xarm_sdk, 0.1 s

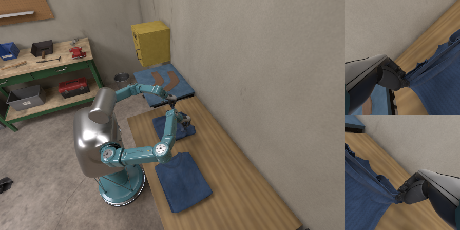R 649 -121 944, 3 0 -100, 100 -1 3, 0, tips 16 40 125, 22 52 126, 4 44 124. L 651 119 945, 3 0 -100, -100 0 -3, 0, tips 15 -36 125, 21 -50 125, 4 -50 125. Base. Camera 268 -788 1924, 26 62 -75, 91 -40 -2
right.set_servo_cartesian([649.0, -120.9, 944.1, 178.4, 0.1, 89.6])
right.set_gripper_position(0)
right.move_thumb(16.2, 39.5, 124.9)
right.move_index(22.3, 51.6, 126.1)
right.move_middle(4.0, 44.3, 124.3)
left.set_servo_cartesian([650.8, 118.8, 944.8, -178.1, -0.1, -90.2])
left.set_gripper_position(0)
left.move_thumb(15.3, -35.8, 125.3)
left.move_index(21.4, -49.7, 125.5)
left.move_middle(4.2, -49.7, 125.5)
base.move(0.0, 0.0, 0.0)

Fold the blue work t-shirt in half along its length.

right.set_servo_cartesian([621.6, -119.4, 976.4, 176.1, 0.0, 89.7])
right.move_thumb(20.8, 80.6, 101.9)
right.move_index(17.5, 22.7, 110.1)
right.move_middle(5.6, 33.8, 117.9)
left.set_servo_cartesian([623.4, 118.6, 976.4, -175.9, 0.1, -90.2])
left.move_thumb(20.9, -78.5, 101.8)
left.move_index(17.5, -22.7, 110.3)
left.move_middle(5.1, -35.8, 117.1)
